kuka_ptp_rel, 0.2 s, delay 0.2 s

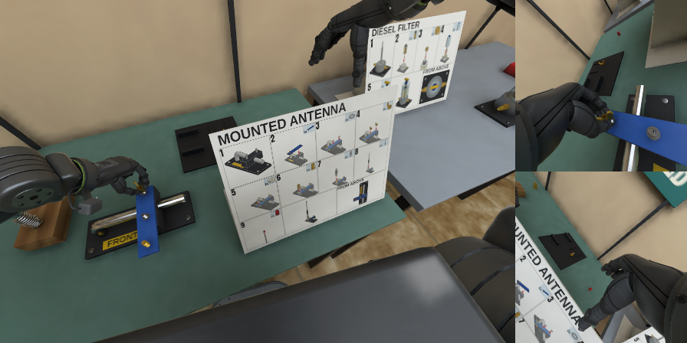R joints 141 71 -110 120 -77 72 -154, 439 -241 320, 0 1 -100, 91 42 0, 81, tips 13 -10 103, 18 89 104, 3 90 105, -11 90 102, -24 88 86. L joints 65 75 -69 136 65 -58 29, 420 196 107, 2 -1 -100, -81 58 -2, 7, tips 13 -28 104, 21 -48 105, 6 -49 104, -9 -36 47, -18 -35 43. Torso joints 712. Base. Head -14 55. Camera 122 -17 511, 56 -14 -82, -24 -97 0

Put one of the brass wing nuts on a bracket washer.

L: PTP_REL {A1 -0.39, A2 -0.12, A3 -0.22, A4 -0.15, A5 -0.57, A6 0.31, A7 0.09}
L: GRIP(0.0)
